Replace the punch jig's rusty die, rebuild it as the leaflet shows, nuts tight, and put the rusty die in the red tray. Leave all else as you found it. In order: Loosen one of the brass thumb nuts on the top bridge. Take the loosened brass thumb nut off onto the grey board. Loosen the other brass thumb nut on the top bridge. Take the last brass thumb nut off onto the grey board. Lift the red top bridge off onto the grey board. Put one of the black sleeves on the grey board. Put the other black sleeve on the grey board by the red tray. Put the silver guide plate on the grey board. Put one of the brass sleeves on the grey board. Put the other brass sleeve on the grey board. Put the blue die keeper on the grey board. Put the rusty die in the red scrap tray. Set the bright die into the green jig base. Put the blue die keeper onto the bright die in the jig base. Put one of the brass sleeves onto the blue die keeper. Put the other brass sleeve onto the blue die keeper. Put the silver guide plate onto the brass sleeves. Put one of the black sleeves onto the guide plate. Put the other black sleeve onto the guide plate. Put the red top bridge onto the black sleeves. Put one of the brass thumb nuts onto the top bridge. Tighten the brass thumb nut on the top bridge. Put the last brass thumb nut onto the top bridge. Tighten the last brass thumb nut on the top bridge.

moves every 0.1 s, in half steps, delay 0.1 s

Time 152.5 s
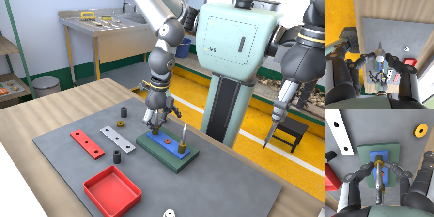C534 R506611395500600500568500573019t500479644i523596635m500516646r477596635e478512459 L574563346500600500433500426020t500521645i523422645m500483646r477422645e640485385

R498424502t500507498i500493505r500493505
R498402502i500493505r500493505
R498394502i500493504r500493504
R498398504i500493504r500493504
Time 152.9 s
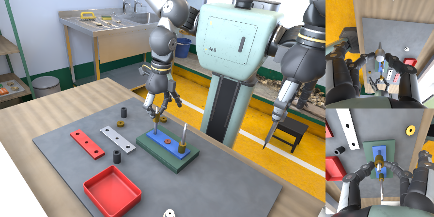C534 R506592395500600499568500574019t500479644i523588640m500516646r477588640e481502463 L574563346500600500433500426020t500521645i523422645m500483646r477422645e640484385

R496420506e523456517
R493448512t500506498i500494503m500489496r500494503e521460519
R480482531t500505499m500490497r500495503e502472530
R467510552t500506498i500496502m500489496r500495502e472492542
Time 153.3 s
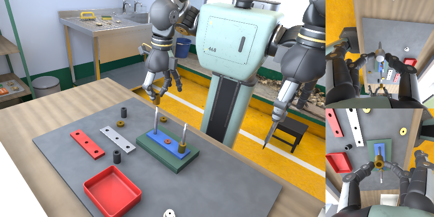C534 R503583399500600500568500573019t500479645i523581644m500516647r477581644e483494469 L574563346500600500433500426020t500521645i523422645m500483646r477422645e640484385

R456534569t500507498i500496502m500487496
R450554575500500500500m500487495
R452568573r500499501
R457576564t500508497
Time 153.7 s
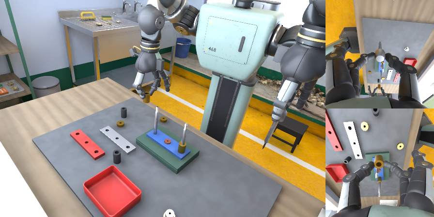C534 R492596414500600500568500573019t500479645i523578645m500515647r477579645e472498480 L574563346500600500433500426020t500521645i523422645m500483646r477422645e640484385

R467582554
R474586543
R482592533
R489586521
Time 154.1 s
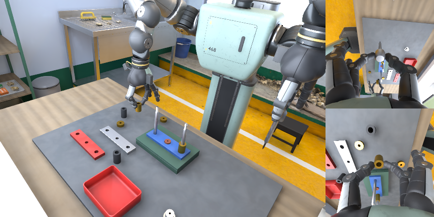C534 R487616422500600500568500573018t500479644i523578645m500515647r477578645e463509484 L574563346500600500433500426020t500521645i523422645m500483646r477422645e640484385

R495564512
R498538504
R500516502
hold
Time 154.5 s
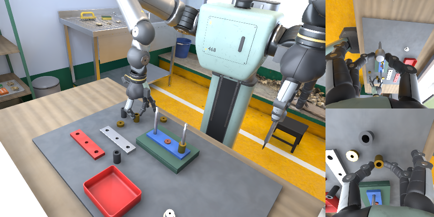C534 R487623422500600500568500573018t500479644i523578645m500515647r477578645e461515482 L574563346500600500433500426020t500521645i523422645m500483646r477422645e640484385

hold
hold
R502500502t500506498m500491496
Rt500502499m500497499
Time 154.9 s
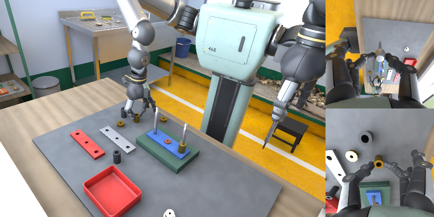C534 R487623422500600500568500573018t500479644i523578645m500515646r477578645e461515482 L574563346500600500433500426020t500521645i523422645m500483646r477422645e640484385

Rt500499500m500501500
hold
Rt500499500m500501500
R500494502t500499500m500501500
R500470502t500497500m500503500
R502440500t500493500i500508496m500508500r500508496
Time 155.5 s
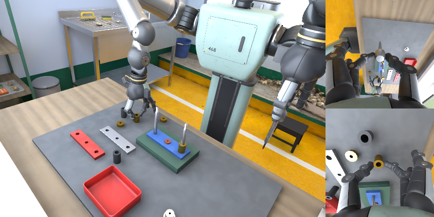C534 R487622422500600500568500573023t500477645i523578645m500517647r477578645e461514483 L574563346500600500433500426020t500521645i523422645m500483646r477422645e640484385

R510414491t500490500i500514492m500512500r500514492
R519400481t500488500i500517489m500514500r500514492e528446502
R530402466t500492500i500516489r500512492e539446486
R542410454t500496500i500512491r500510492e546454467
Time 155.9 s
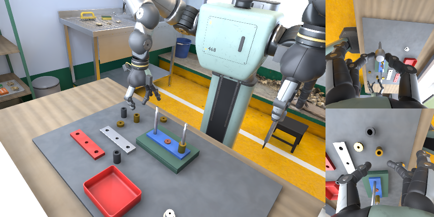C534 R489604419500600499568500573044t500467645i523592637m500529647r477591638e466503484 L574562346500600500433500426020t500521645i523422645m500483646r477422645e640484385

R553426441t500499500r500508494e551466451
R560440433i500504497r500507494e557472439
R566458426r500505496e562482428
R568470422i500501499
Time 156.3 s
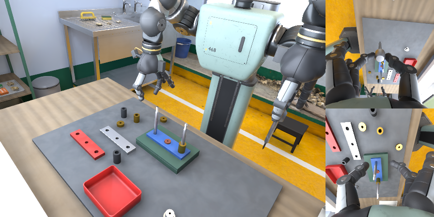C534 R501589405500600500568500573050t500465645i523602630m500533647r477600631e479496472 L574563346500600500433500426020t500521645i523422645m500483646r477422645e640484385

R570482422
R570492420
R572500420
R570508422
